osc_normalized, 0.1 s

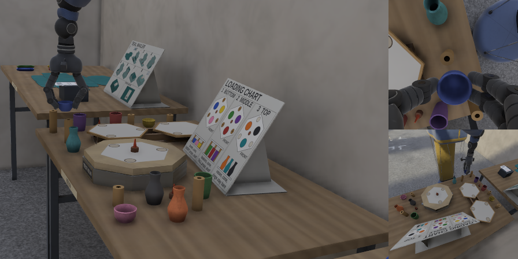R 502 7 137, 0 1 -100, -94 35 0, 42, tips 0 -33 176, 15 32 177, -15 32 178. Base. Camera 153 -1707 507, 44 86 -25, 90 -43 7

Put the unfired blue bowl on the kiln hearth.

[0.067, -0.122, 0.043, 0.000, 0.000, 0.000, 0.64, 0.000, 0.000, 0.000, 0.000, 0.000, 0.000, 0.000, 0.000, 0.000, 0.000, 0.000, 0.000]
